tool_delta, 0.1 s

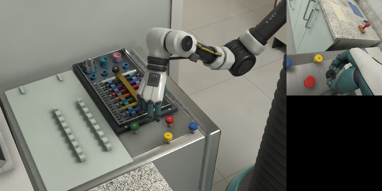R 29 827 844, 0 100 0, -27 0 -96, 17, tips 16 31 125, 24 64 125, 6 62 126, -10 40 60, -21 40 55. Base. Camera 901, -1 67 75, 100 1 0

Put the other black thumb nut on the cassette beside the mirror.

R472469497499501498485t501513496i499495499m501494498r500501498l500500499 B500500500
